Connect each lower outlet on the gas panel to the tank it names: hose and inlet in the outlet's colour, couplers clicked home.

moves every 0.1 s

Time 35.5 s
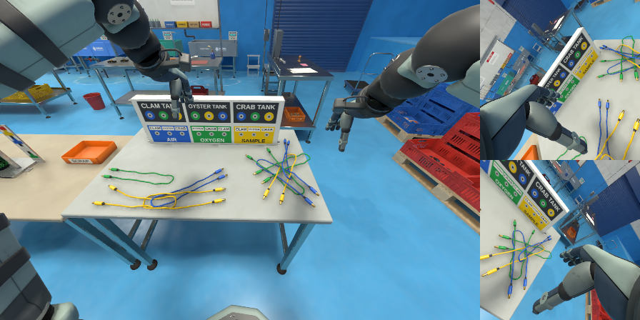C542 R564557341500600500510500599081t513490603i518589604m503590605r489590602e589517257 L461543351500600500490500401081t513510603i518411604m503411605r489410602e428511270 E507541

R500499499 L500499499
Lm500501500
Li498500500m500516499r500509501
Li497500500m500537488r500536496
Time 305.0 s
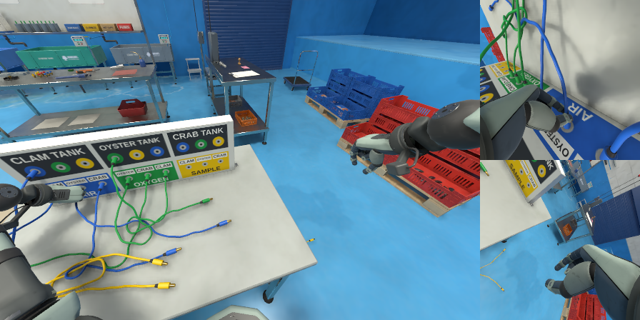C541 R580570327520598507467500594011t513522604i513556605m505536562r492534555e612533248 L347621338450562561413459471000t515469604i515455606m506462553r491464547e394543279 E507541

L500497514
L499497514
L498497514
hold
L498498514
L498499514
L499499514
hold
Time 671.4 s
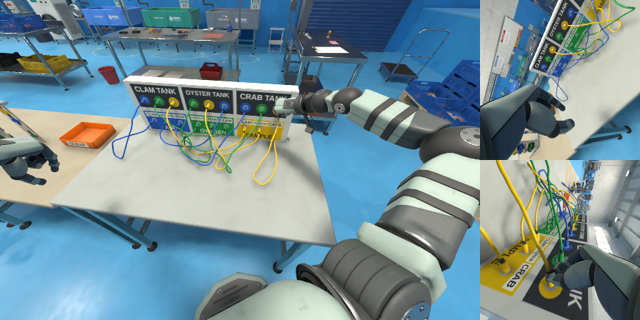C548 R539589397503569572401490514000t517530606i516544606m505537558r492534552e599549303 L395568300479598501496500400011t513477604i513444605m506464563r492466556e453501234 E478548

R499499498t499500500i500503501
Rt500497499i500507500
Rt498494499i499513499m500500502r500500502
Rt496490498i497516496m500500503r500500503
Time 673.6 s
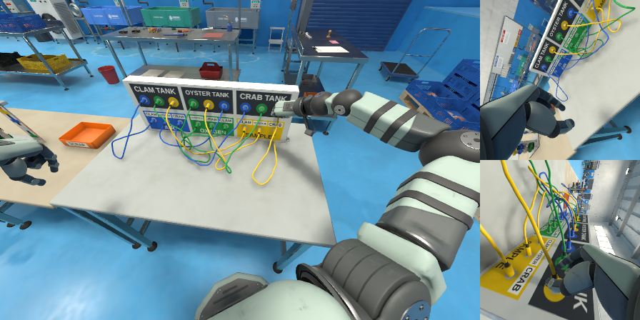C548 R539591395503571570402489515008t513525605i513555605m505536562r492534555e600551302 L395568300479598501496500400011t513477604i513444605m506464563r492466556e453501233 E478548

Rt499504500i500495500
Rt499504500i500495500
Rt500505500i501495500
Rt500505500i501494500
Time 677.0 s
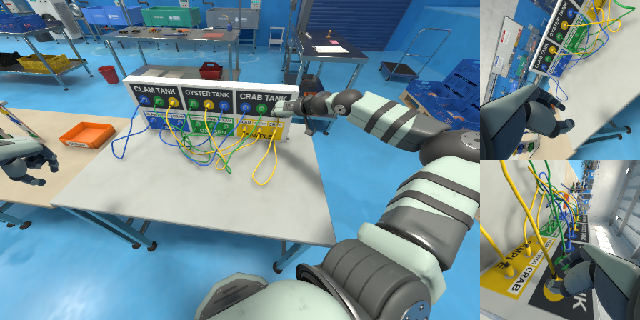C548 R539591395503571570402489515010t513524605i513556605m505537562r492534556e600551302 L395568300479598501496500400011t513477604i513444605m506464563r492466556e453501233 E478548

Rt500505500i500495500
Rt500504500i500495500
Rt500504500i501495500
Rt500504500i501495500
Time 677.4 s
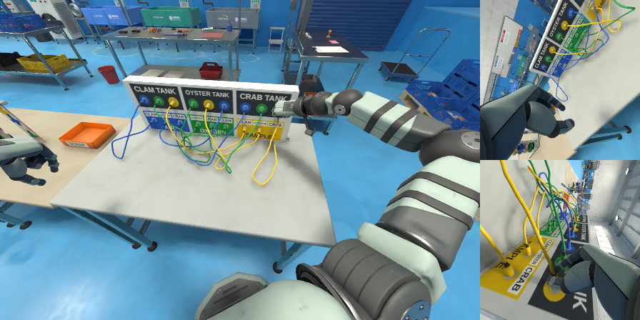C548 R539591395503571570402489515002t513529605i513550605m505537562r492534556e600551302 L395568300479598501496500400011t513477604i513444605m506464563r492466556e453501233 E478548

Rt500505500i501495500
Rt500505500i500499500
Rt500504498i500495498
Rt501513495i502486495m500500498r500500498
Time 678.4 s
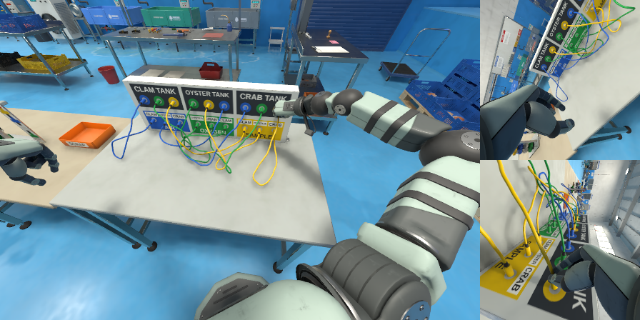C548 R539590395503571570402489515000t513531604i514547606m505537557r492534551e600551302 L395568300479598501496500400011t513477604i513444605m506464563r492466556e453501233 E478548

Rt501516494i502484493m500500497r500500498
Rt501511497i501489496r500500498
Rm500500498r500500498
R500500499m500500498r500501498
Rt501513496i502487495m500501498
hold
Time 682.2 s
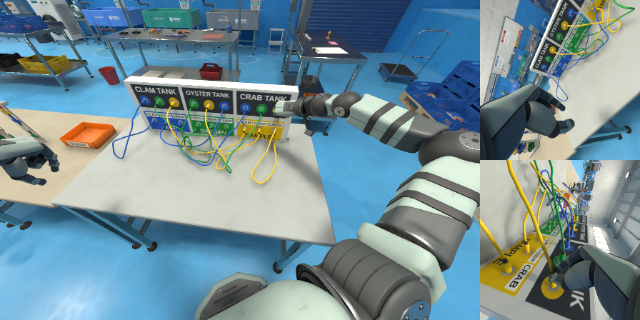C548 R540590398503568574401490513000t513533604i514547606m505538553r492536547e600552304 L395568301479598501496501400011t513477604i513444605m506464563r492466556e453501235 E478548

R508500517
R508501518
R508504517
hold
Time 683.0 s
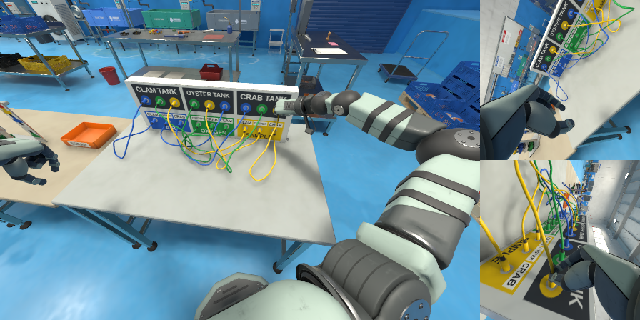C548 R540589400502567574401490513000t513533604i514547606m505538553r492536547e600551305 L395568301479598502496501400011t513477604i513444605m506464563r492466556e453501236 E478548

R507504515
R508505515
hold
hold
R509504515
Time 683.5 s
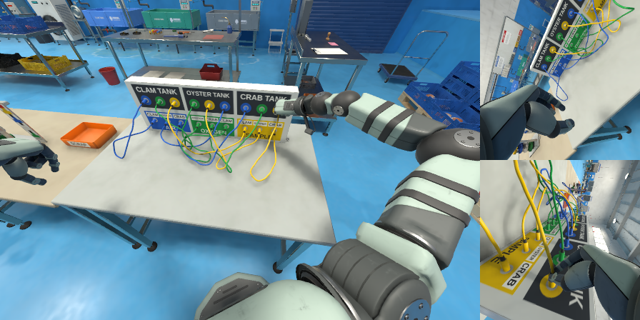C548 R540590400502567574401490513000t513533604i514547606m505538553r492536547e600552305 L395568301479598502496501400011t513477604i513444605m506464563r492466556e453501236 E478548

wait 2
R508503515
Ri508463475
R506502510t504531483i506468481m500500501
R502500502t501513494i502485493m500498503r500499504
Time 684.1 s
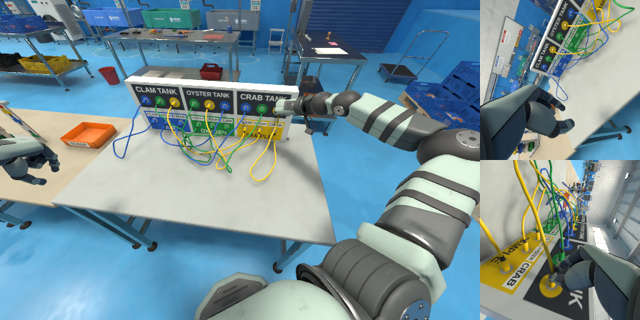C548 R540589399503567574401490513000t513533604i514547606m505538553r492536547e600551304 L395568301479598502496501400011t513477604i513444605m506464563r492466556e453501235 E478548

R501500500t500495500i499504499m500499507r500498506
Rt500490500i499509499m500499508r500499506
R501499500t500489500i499510499r500499504
Ri499509500m500500502r500499503
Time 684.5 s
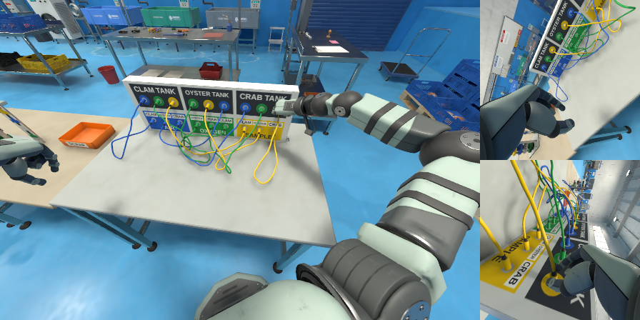C548 R540590398504567574402490515010t513523604i513555604m505536562r492534554e600552302 L395568300479598501496500400011t513477604i513444605m506464563r492466556e453501233 E478548

R499495498t500498500m500500501
R499493498i500500501
R498488497499502500500i500498501
R497483495496504500500
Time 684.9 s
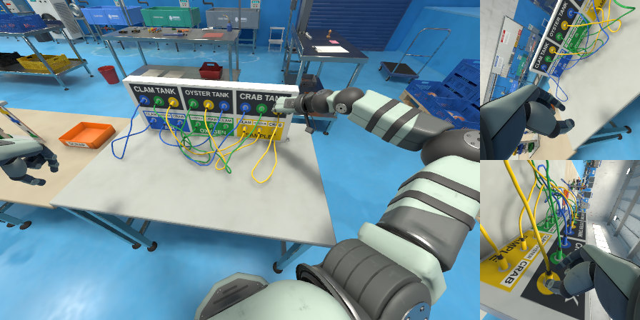C548 R540587397505568573402490517012t513523604i513557606m506536562r492534555e600550301 L395568300479598501496500400011t513477604i513444605m506464563r492466556e453501233 E478548

R495479489493506500500i500498500
R492477482491508501500
R488478474488510501500
R486481468486512502500
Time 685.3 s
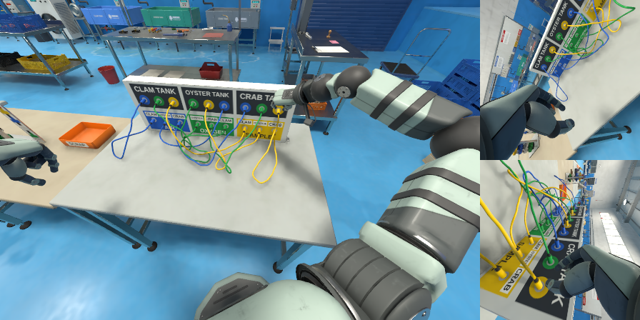C548 R536578388512578561405492530011t513523604i513556606m506536562r492534555e598543300 L395568300479598501496500400011t513477604i513444605m506464563r492466556e453501233 E478548

R485484463485513503500
R484487460485514503500
R484487459485513504500e490483497
R484488459485513505500
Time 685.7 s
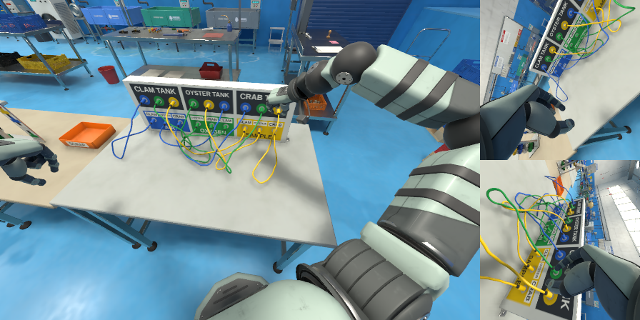C548 R531573371518590540413495549011t513523604i513556606m506536562r492534555e594535298 L395568300479598501496500400011t513477604i513444605m506464563r492466556e453501233 E478548

R485489461486513506500
R485490463487512506500e492490499
R487491468489511505500e493494501
R490493475491508504500
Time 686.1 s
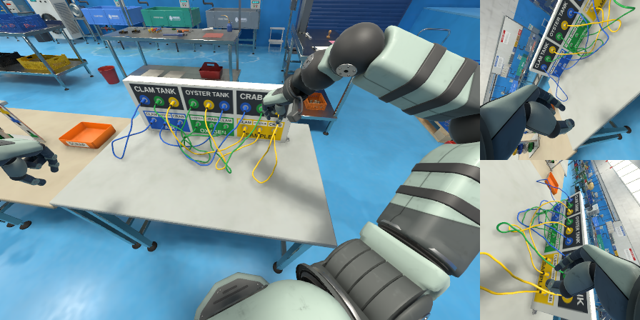C548 R525569357516597521423499564011t513523604i513556606m506536562r492534555e591530297 L395568300479598501496500400011t513477604i513444605m506464563r492466556e453501233 E478548

R494495483494505503500
R496497490497503502500
R498498494498502501500
hold
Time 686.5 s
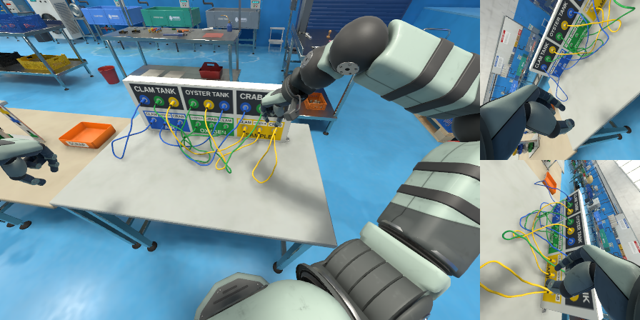C548 R524568353514598515426500567011t513523604i513556606m506536562r492534555e590529296 L395568300479598501496500400011t513477604i513444605m506464563r492466556e453501233 E478548

hold
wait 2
Le503502508
Le506505515
hold
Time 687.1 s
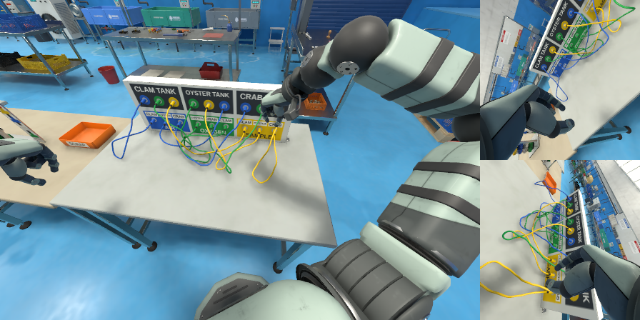C548 R524568353514598515426500567011t513523604i513556606m506536562r492534555e590529296 L395568300479598501496500400011t513477604i513444605m506464563r492466556e454502236 E478548

hold
Le501501504
hold
hold
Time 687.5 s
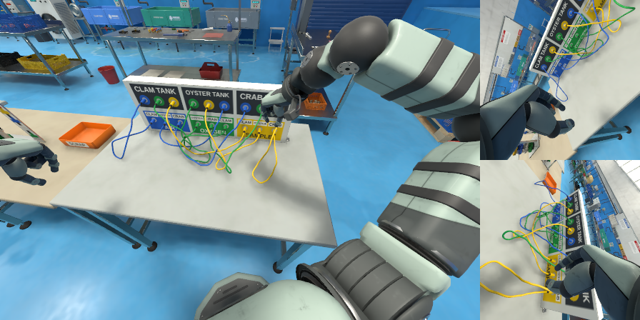C548 R524568353514598515426500567011t513523604i513556606m506536562r492534555e590529296 L395568300479598501496500400011t513477604i513444605m506464563r492466556e455503237 E478548

hold
hold
L500502500
L501505503500500499500e494500500
L503509506499500498500e490499498
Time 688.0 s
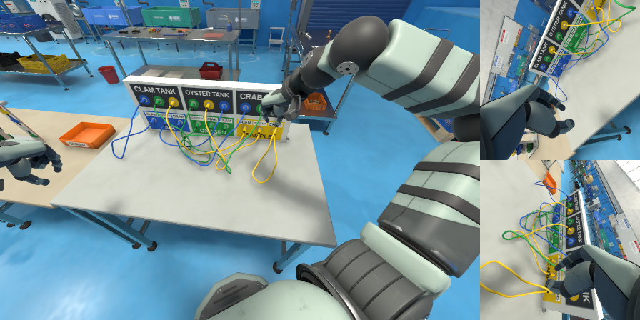C548 R524568353514598515426500567011t513523604i513556606m506536562r492534555e590529296 L396569301480598501496500400011t513477604i513444605m506464563r492466556e454503237 E478548

L505511509499501497500e487498497
L508514511499501496500e485498497
L511515513500501496500e483499496
L514515515500502496500e481499495
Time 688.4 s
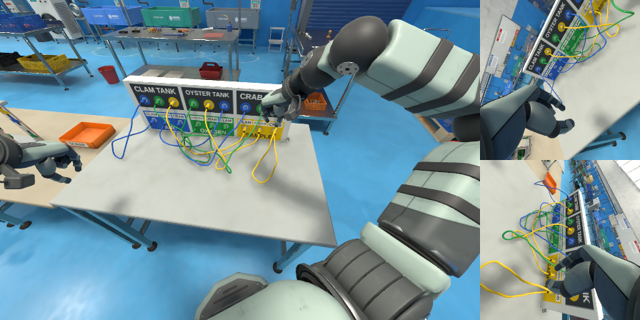C548 R524568353514598515426500567011t513523604i513556606m506536562r492534555e591529296 L400576307486599500495499400011t513477604i513444605m506464563r492466556e449502235 E478548

L518514516500502496500e478499494
L522512517500502496500e476500493
L526508518501503496500e475501492
L525504517502503497500e472502491
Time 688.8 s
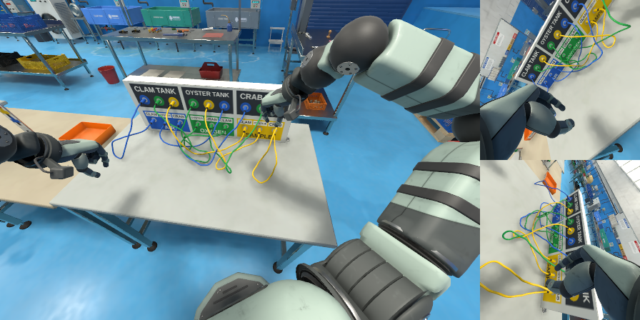C548 R524568353514598515426500567011t513523604i513556606m506536562r492534555e591529296 L410580315492600501491500400011t513477604i513444605m506464563r492466556e439502232 E478548

L516501514502502500500e467504490
L505501509502501502500e462507489
L497499503502501503500e459511489
L493497499501501504500e459514488
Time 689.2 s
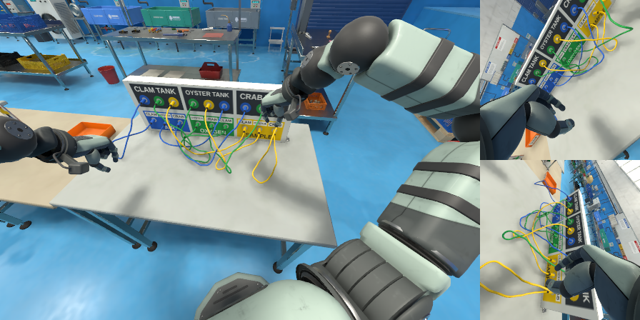C548 R524568353514598515426500567011t513523604i513556606m506536562r492534555e591529296 L411580319489599504489503401011t513477604i513444605m506464563r492466556e424504226 E478548

L492493495501500504500e461516488
L490490491500499504500e463517487
L488488487500498504500e466519487
L486486484500498504500e470520487
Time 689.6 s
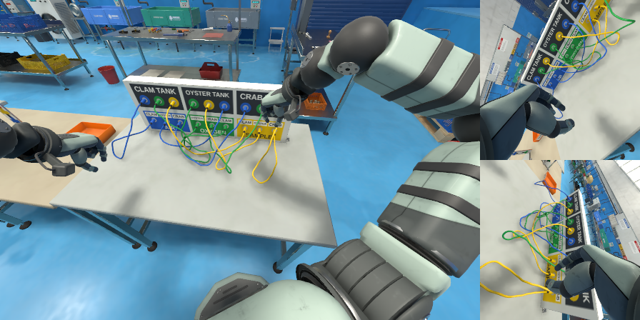C548 R524568353514598515426500567011t513523604i513556606m506536562r492534555e591529296 L407576315484599504491503400011t513477604i513444605m506464563r492466556e408512220 E478548

L485486482500498503500e473520487
L484487480499498502500e476519488
L484489479499498502500e480518490
L485490479499497502500e483517491
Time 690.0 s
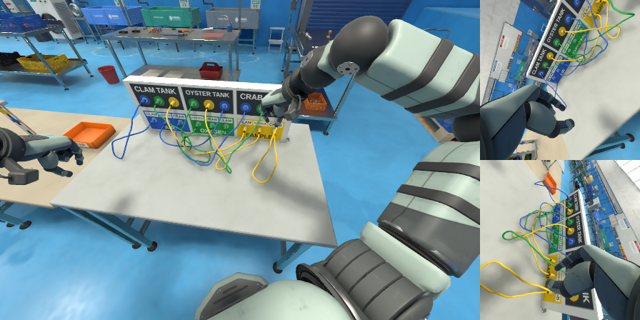C548 R524568353514598515426500567011t513523604i513556606m506536562r492534555e591529296 L400571307480598503493502400011t513477604i513444605m506464563r492466556e398520214 E478548

L487492481e487514493
L489494484499498501500e490511494
L492496487e493508496
L495497491499499500500e496505498
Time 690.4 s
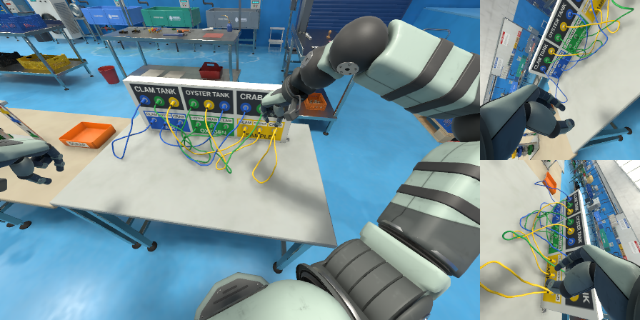C548 R524568353514598515426500567011t513523604i513556606m506536562r492534555e591529296 L396569301479598501496501400011t513477604i513444605m506464563r492466556e393526210 E478548

L498498495e498503501
hold
hold
R503499498501499500500t500498500i500502500
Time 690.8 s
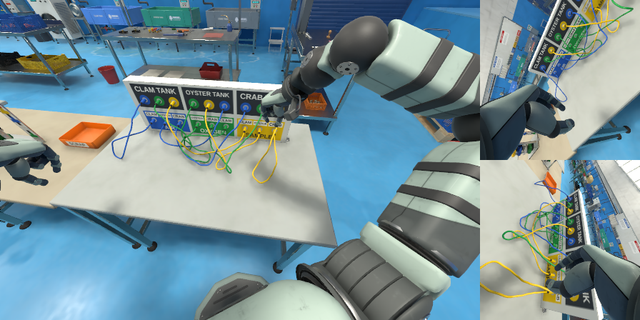C548 R524568353514598515426500567011t513523604i513556606m506536562r492534555e591529296 L395568300480598501496500400011t513477604i513444605m506464563r492466556e392526210 E478548

R507499498501498500500t500495500i500505500
R513499497500497500500t500491500i500509500
R519500497500496500500t500492500i500508500
R525500496500494500500
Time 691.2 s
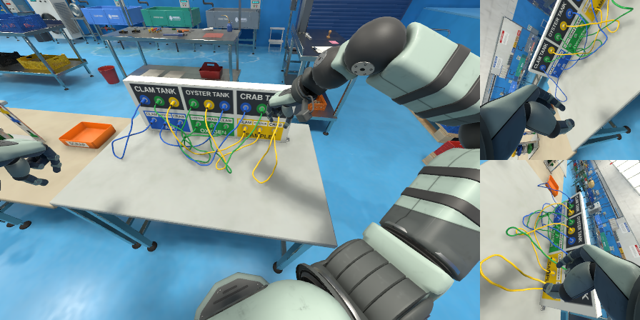C548 R530568352513598517422500563023t513515604i513565606m506536562r492534555e595532295 L395568300480598501496500400011t513477604i513444605m506464563r492466556e392526210 E478548

R530499495500493500500
R533499495500492500500
R532499495500493500500
R527499495500494500500
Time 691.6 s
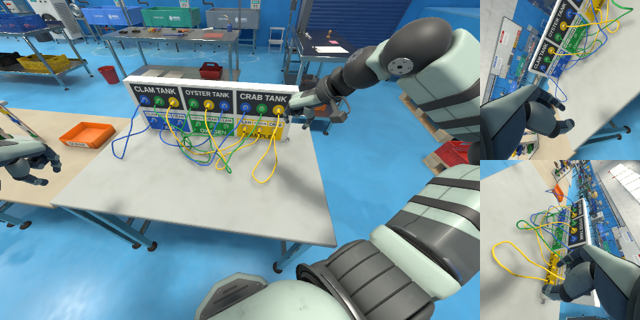C548 R543568350511598518416499554025t512513604i513566606m506536562r492534555e603540291 L395568300480598501496500400011t513477604i513444605m506464563r492466556e392526210 E478548

R521499496500495500500
R514499497500496500500
R509499498
R505499498
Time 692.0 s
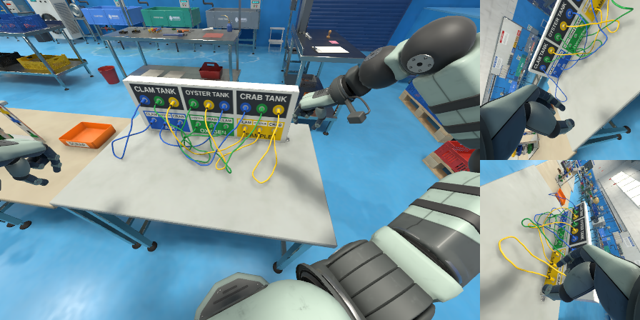C548 R548568350510598518414499550025t512513604i513566606m506536562r492534555e606544290 L395568300480598501496500400011t513477604i513444605m506464563r492466556e392526210 E478548

hold
hold
hold
hold
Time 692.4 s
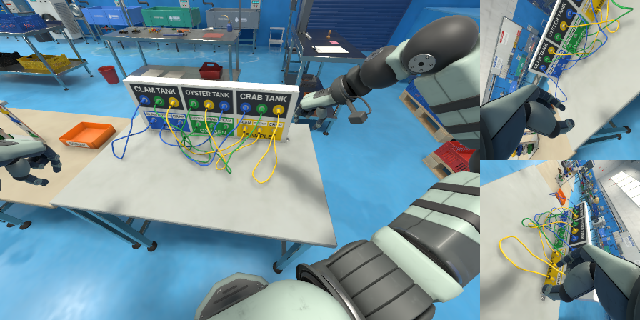C548 R549568350510598518414499550025t512513604i513566606m506536562r492534555e607544289 L395568300480598501496500400011t513477604i513444605m506464563r492466556e392526210 E478548

hold
hold
hold
hold
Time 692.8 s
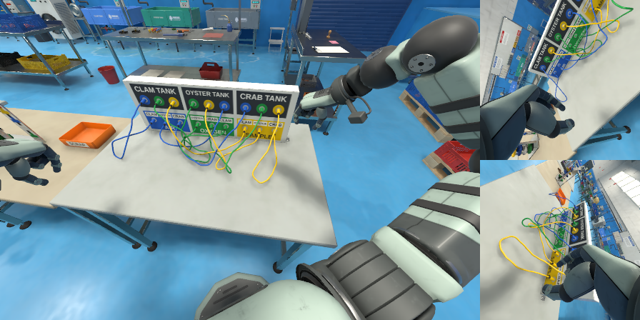C548 R549568350510598518414499550025t512513604i513566606m506536562r492534555e606544289 L395568300480598501496500400011t513477604i513444605m506464563r492466556e392526210 E478548

done
